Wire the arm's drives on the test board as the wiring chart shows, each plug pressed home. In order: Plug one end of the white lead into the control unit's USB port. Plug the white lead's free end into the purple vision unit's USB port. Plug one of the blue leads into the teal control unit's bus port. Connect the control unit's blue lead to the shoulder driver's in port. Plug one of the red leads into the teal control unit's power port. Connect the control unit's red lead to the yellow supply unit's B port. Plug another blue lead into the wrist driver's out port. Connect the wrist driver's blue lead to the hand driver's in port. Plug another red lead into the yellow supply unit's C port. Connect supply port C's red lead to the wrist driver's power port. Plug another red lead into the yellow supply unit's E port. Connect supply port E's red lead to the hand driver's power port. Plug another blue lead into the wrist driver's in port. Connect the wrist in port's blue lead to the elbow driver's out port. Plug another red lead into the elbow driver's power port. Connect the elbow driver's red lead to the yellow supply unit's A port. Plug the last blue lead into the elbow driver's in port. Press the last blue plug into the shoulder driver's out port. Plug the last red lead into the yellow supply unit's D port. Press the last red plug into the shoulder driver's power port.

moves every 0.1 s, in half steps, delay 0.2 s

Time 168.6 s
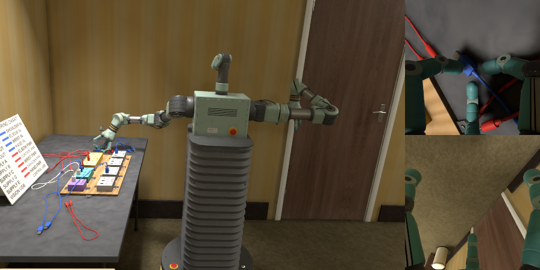C516 R643610729500600500491500600142t500418647i571541647m429541647e674580674 L347676744451584476499527596028t500522633i519489633m481489632e444619745

Lt500496500i495502500m504503500
Li495502500m504503500
Lt500496500i499500500m504503500
Lt500496500m505503500
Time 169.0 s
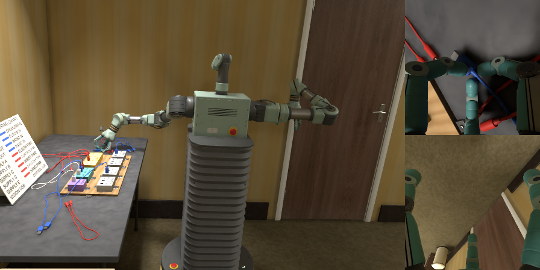C516 R643610730500600500492500600142t500418647i571541647m429541647e674580674 L348676744451584476499527596016t500516633i514492633m486492633e445619745

Lt500496500m505503500
Lt500500499i499500500m501501499
L498506496t500498498i496502498m503503497
Lt500497498i493504497m505504496
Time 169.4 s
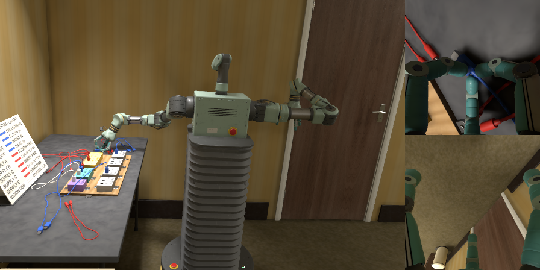C516 R643610730500600500491500600142t500418647i571541647m429541647e674580674 L348676744451584475499528596011t500512633i514492633m490494634e445619745

hold
L498502496
L498498496
L498492498t500497498
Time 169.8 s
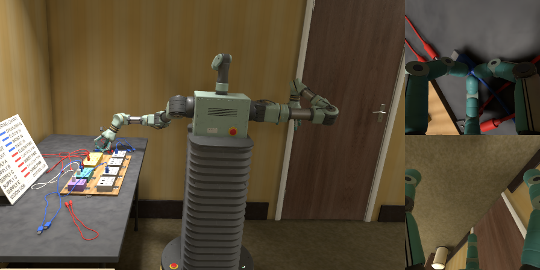C516 R643610729500600500492500600142t500418647i571541647m429541647e674580674 L348676744451583475499528596009t500511632i513493632m491495633e445619745

L498482498
L498468498
L498454498m504502497
L500440498t500497499i499500501m503502498
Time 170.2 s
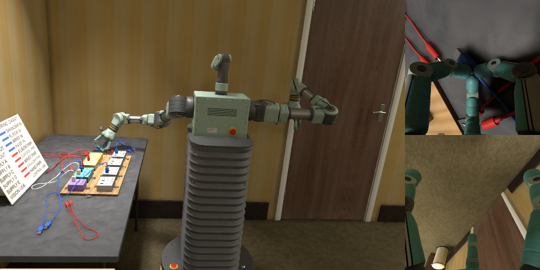C516 R643610730500600500491500600142t500418647i571541647m429541647e674580674 L348675744451584475499528596005t500511632i509495630m492495633e445619745

L500444498i500499501
L500466498i500499501
Lm503503497
hold
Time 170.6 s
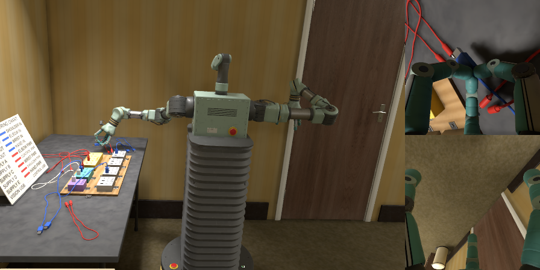C516 R643610730500600500491500600142t500418647i571541647m429541647e674580674 L348665744451584475499528596003t500510633i508496630m492495633e446613748

hold
L500464496t500497498i499501500m505504497
L500430496t500495497i497502498m506505495
L500398498m507505495
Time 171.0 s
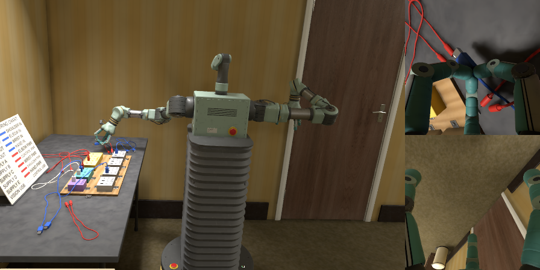C516 R643610730500600500491500600142t500418647i571541647m429541647e674580674 L348665744451584475499528596003t500510633i508496630m492494633e446613748

L500388500
L500382498t500495497i497501499
L500382498
L500390496
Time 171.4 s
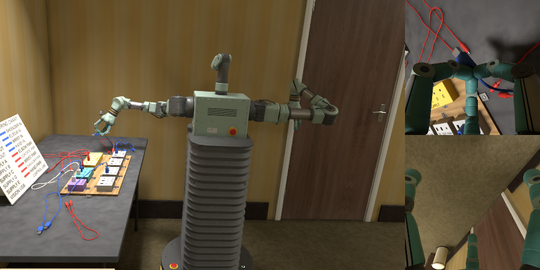C516 R643610730500600500491500600142t500418647i571541647m429541647e674580674 L348647744451584475499528596002t500510632i507497629m493494633e446604751

L498400496
L498416496
L498432498
L500458498
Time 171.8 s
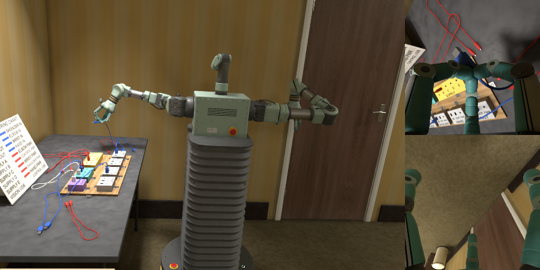C516 R643610730500600500491500600142t500418647i571541647m429541647e674580674 L348627744451584475499528596002t500510633i506497630m493494633e445591753

hold
hold
L498498498
hold
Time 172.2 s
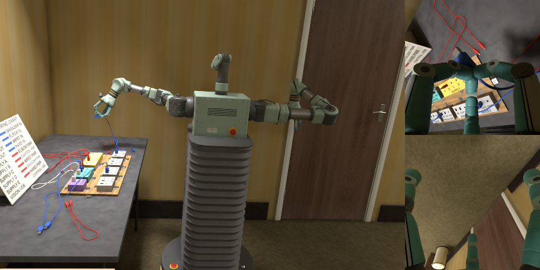C516 R643610730500600500491500600142t500418647i571541647m429541647e674580674 L348620744451584475499528596002t500510633i506497630m493494633e445585754

B500499500
B500492500
B500478500
B500464500
B500454501
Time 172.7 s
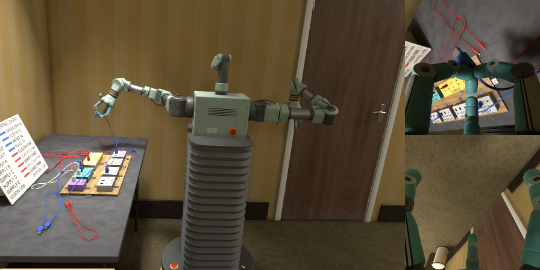C516 R643609730500600500491500600142t500418647i571541647m429541647e676580674 L348621744451584475499528596002t500510633i506497630m493494633e446585754

B500449500
B500450500
B500458500
B500471501
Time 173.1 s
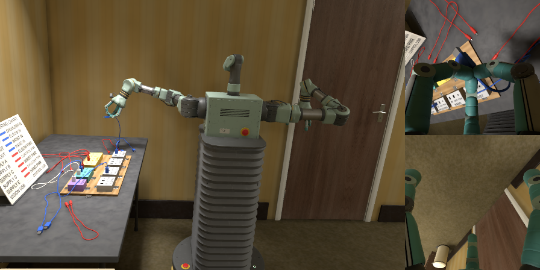C516 R663610731500600499492500600142t500418647i571541647m429541647e694580675 L367620746451584475499528596002t500510633i506497630m493494633e465584755

B500486500
hold
hold
hold
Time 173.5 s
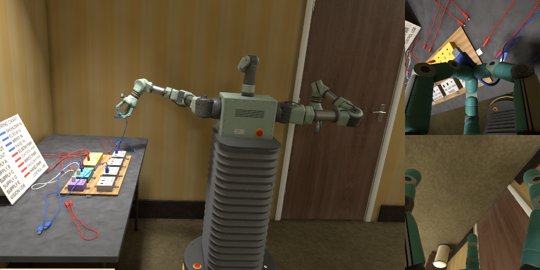C516 R677610733499600500491500600142t500418647i571541647m429541647e707579678 L381620747451583475499528596002t500510633i506497630m493494633e476585756

hold
hold
hold
hold
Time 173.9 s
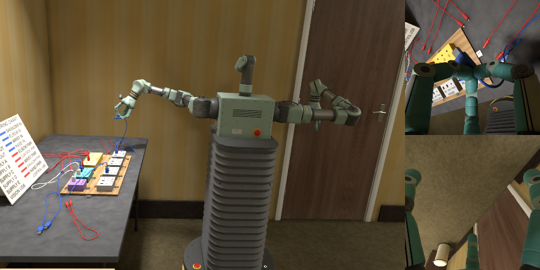C516 R675609732500600500491500600142t500418647i571541647m429541647e707580677 L379621747451584475499528596002t500510633i506497630m493494633e477585756

hold
L502500460516490498500
L508498422532478498500
L512496390544468496500
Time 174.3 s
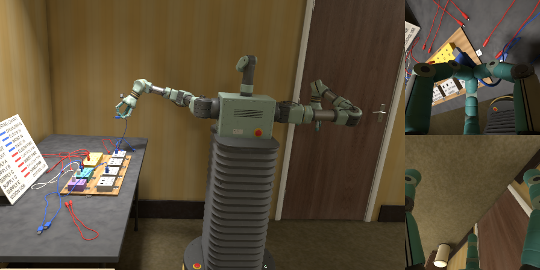C516 R676610732500600500491500600142t500418647i571541647m429541647e707580677 L380620747451584475499528596002t500510633i506497630m493494633e477585756

L512496382546466494500
L512498380546464492500
L512498382546464490500
L512498382546464488500
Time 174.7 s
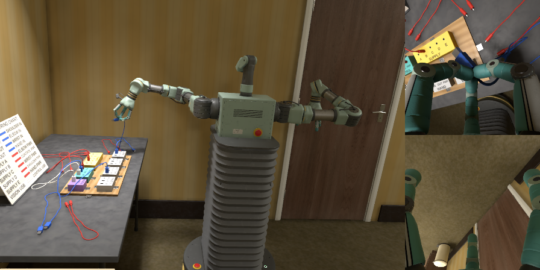C516 R675610732500600500491500600142t500418647i571541647m429541647e707580677 L382620730456589488483505598002t500510633i506497630m493494633e474577755

L512498382544462486500
L512498380542462484500
L514498380542462482500e408430410
L514500380542462480500
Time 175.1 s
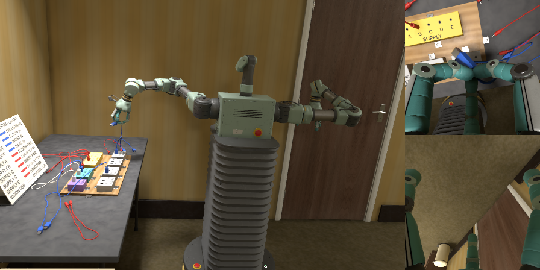C516 R675610733500600500491500600142t500418647i571541647m429541647e707580677 L384620709463593505460479589002t500510633i506497630m493494633e462563747

L512504382540462478500
L512518384540464476500
L512534392538464474500
L510562412538464472500
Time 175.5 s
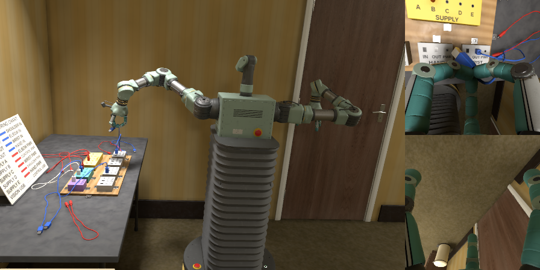C516 R675610732500600500491500600142t500418647i571541647m429541647e707580677 L387620688472593522437464569001t500510633i506497630m493494633e444550729

L508584436536464472500
L504600464534466472500e440544398
L502602482532468472500e450556414
L500590494520480482500e464554440
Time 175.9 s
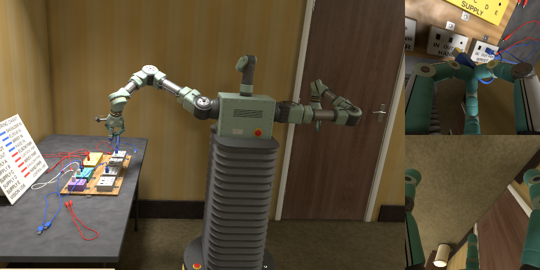C516 R675609732500600500491500600142t500418647i571541647m429541647e707580677 L389631672481590540417464543001t500510633i506497630m493494633e429548704

L500572498510490492500t500494496i496502498m508506494
L500542498t500493496i496502497m509507493
Lt500494496i496502498m508506494
L502500498i497501498
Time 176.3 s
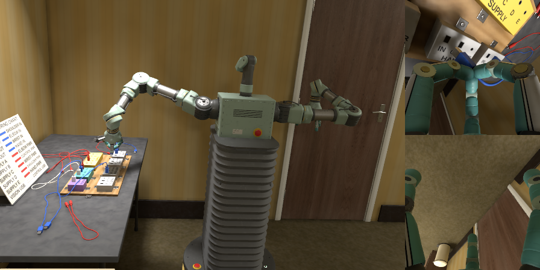C516 R675609732500600500491500600142t500418647i571541647m429541647e707580677 L389648670486585550408470525001t500510633i506497630m493494633e422557692

hold
hold
hold
hold
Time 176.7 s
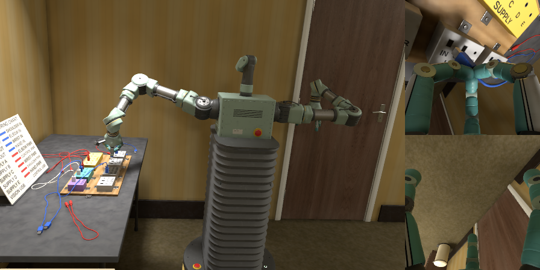C516 R675610732500600500491500600142t500418647i571541647m429541647e707579677 L389650670486585550408470525001t500509633i506497630m493494633e421559691

hold
L502496498
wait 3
L502508496500504504500
L504520494502508508500
L504524492502508510500
L502518494502506508500
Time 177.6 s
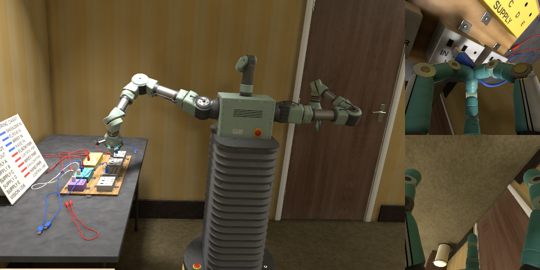C516 R675609732500600500491500600142t500418647i571541647m429541647e707579677 L389651670485585550408469526001t500509633i506497630m493494633e421559691

L502512498
L504508502
L506506502
L504504502
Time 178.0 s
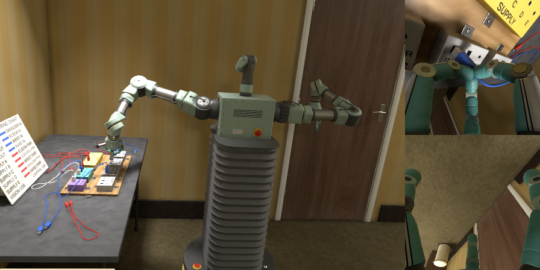C516 R675609732500600500491500600142t500418647i571541647m429541647e707580677 L389655669483584552411464529001t500509633i506497630m493494633e420561689

L504504502
L504502502
L504504502
L502504502500500498500
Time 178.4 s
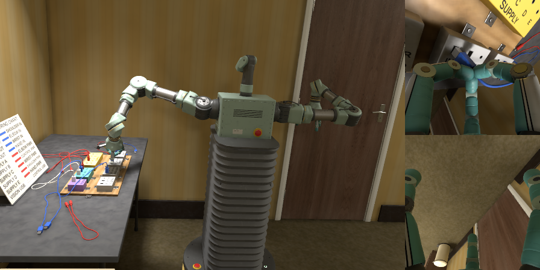C516 R675609732500600500491500600142t500418647i571541647m429541647e707579677 L390656670483584552411464529001t500509633i506497630m493494633e420562689

L498502496500500490500
L492498488502500480500
L490496482502500476500
L490498480502500478500t500494496i496502498m508507493
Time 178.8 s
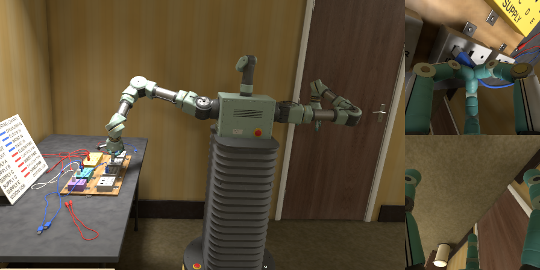C516 R675610732500600500491500600142t500418647i571541647m429541647e707579677 L390657671485584552411466529001t500509633i506497629m493494633e420562689

L494500478502500484500t500493495i495502497m509507492
L496502480500500490500i494503496m510508492
L498504486488500494500
L500504492476500496500
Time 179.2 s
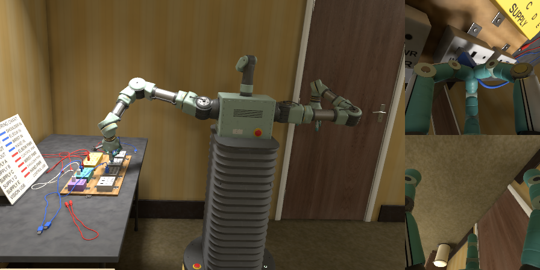C516 R675610732500600500491500600142t500418647i571541647m429541647e707579677 L389656668496585553407478529001t500509633i506497630m493494633e419564685

L500502498466498498500
L500500500464500498500
L500500500464500498500i496502497
L500500498466500498500t500492495i495502496
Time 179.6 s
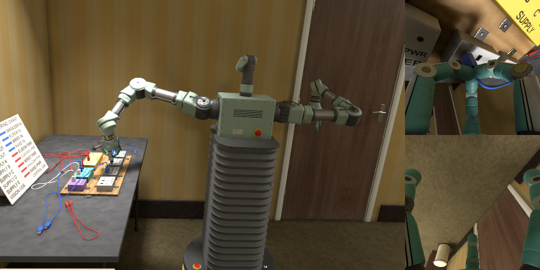C516 R675609732500600500491500600142t500418647i571541647m429541647e707579677 L389657666499590543406484531001t500509633i506497630m493494633e420564690

L500500500466500498500
L500500500464500498500
L500500500464500498500
L500502500466500500500
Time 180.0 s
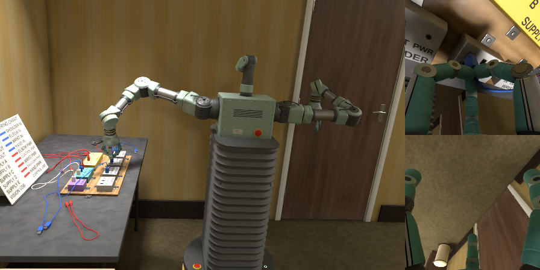C516 R675610733500600500491500600142t500418647i571541647m429541647e707580677 L389657666500598522406492534001t500509633i506497630m493494634e423564702

L500502500476500500500
hold
hold
hold
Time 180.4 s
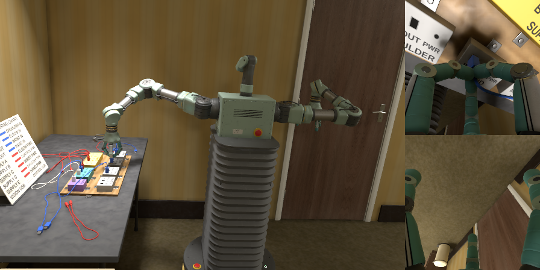C516 R675610733500600500491500600142t500418647i571541647m429541647e707580677 L389657666500600502406499535001t500509633i506497630m493494634e428568714

L498502494t500491494i493504495m512509490
L498504494t500489492i491505492m515511487
L498506494i490505492
L498510496
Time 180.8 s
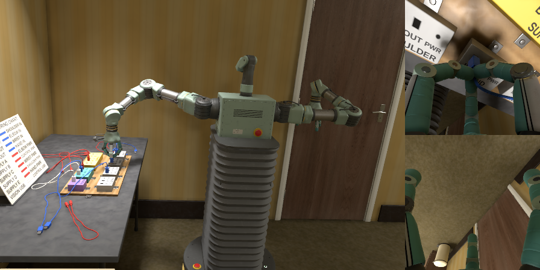C516 R675610732500600500491500600142t500418647i571541647m429541647e707580677 L389657666500600500406500535001t500509633i506497630m493494634e428568714

L498514496
L498520496
L498524496
L498524496
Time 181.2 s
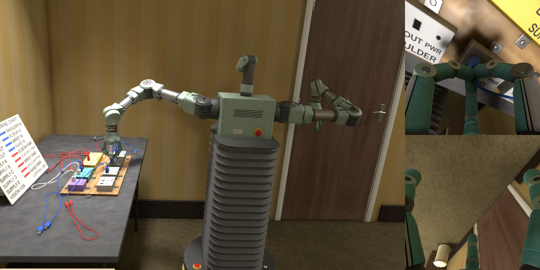C516 R676610733500600500491500600142t500418647i571541647m429541647e707580677 L389657666500600500406500535001t500509633i506497630m493494634e428568714

L500524496
L500526496
L500526496
hold
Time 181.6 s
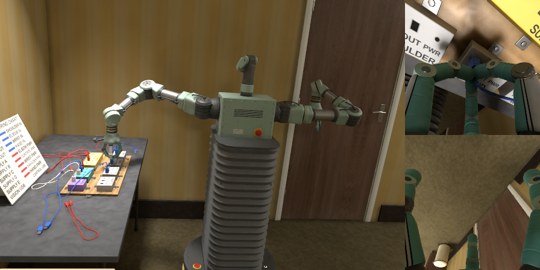C516 R676610733500600500491500600142t500418647i571541647m429541647e707579677 L388659666499600500406499535002t500510632i506497629m492494633e428569714

L500514496
L500506496
L500504496t500493495i495503497m510507492
Lt500502498i504497501m499501497
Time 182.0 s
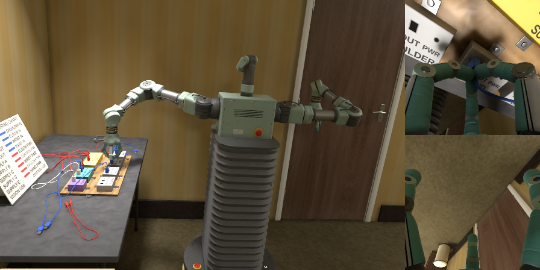C516 R676610733500600500491500600142t500418647i571541647m429541647e707580677 L388659666499600500406499535002t500511632i506497629m492494633e428570714

Lt500509500i510494503m492496499
Lt500510501i512492504m490495500
Li509495503m491495502
Lt500506502i504498501m494497502
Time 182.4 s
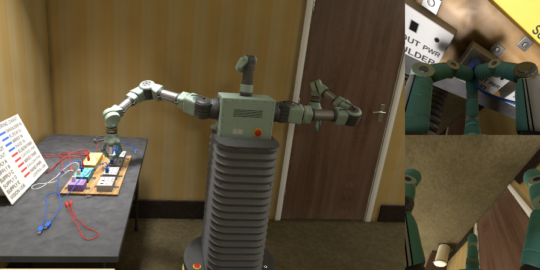C516 R675610733500600500491500600142t500418647i571541647m429541647e707580677 L389660665500600500406500535008t500513631i509495630m490494631e428570714

Lt500502501m495497502
Lt500499500m499499500
Lm501501500
hold
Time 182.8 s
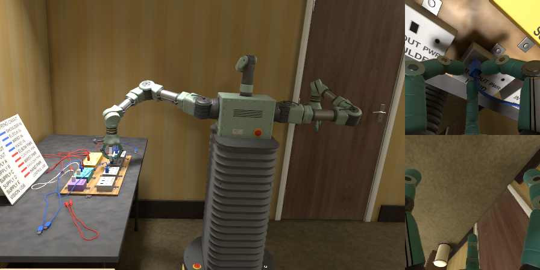C516 R675609732500600500491500600142t500418647i571541647m429541647e707580677 L388660665500600500406500535026t500522633i517490633m482489633e428570714

hold
L500460500
L500424500
L500394500
L502392498
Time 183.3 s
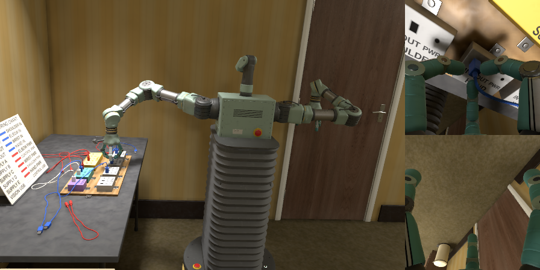C516 R675609732500600500491500600142t500418647i571541647m429541647e707580677 L388658665500600500406500535024t500520633i517490633m482490633e428569714

L502402498
L502422496
L500452496
hold
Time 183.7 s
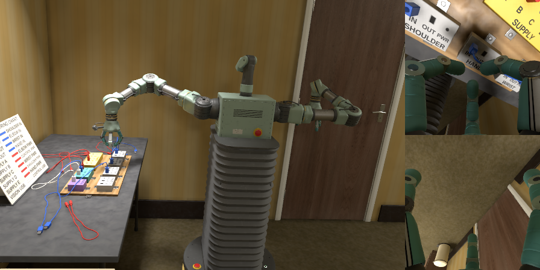C516 R675610732500600500491500600142t500418647i571541647m429541647e707579677 L388640665500600500406500535024t500520633i517490633m483490633e431559716

hold
hold
hold
hold
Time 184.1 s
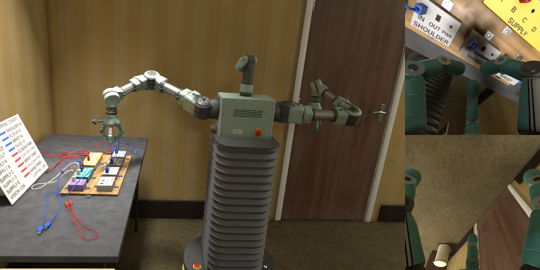C516 R675610732500600500491500600142t500418647i571541647m429541647e707580677 L388634665500600500406500535024t500520633i517490633m483490633e432555716

B506505500
B516513500
L496502504 B526522500
B535530500
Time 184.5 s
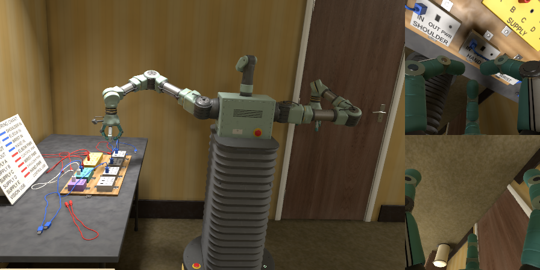C516 R675610733500600500491500600142t500418647i571541647m429541647e706580678 L388633666499600501406499535024t500520633i517490633m483490633e432555716

B543535500
B547538501
B547539501
B544538500
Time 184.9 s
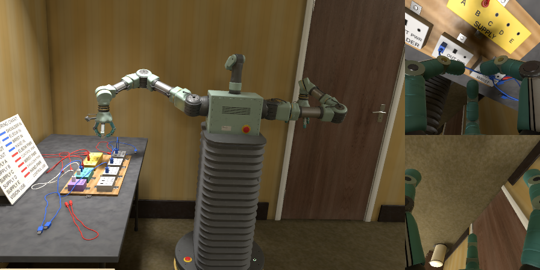C516 R659609749500600500491500600142t500418647i571541647m429541647e693579692 L372634682500600500406500535024t500520633i518490633m483490633e419556730

B539533500
B531526500
B522518500
B511509500
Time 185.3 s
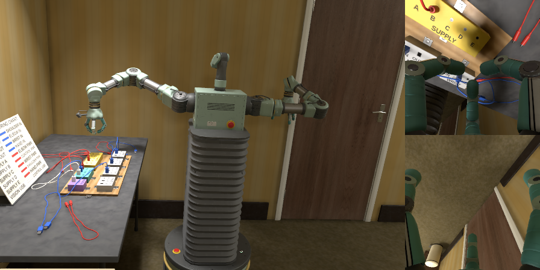C516 R641609766500600499491501600142t500418647i571541647m429541647e675580709 L355634699500600500406500535024t500520633i518490633m483490633e401555747

hold
hold
hold
hold
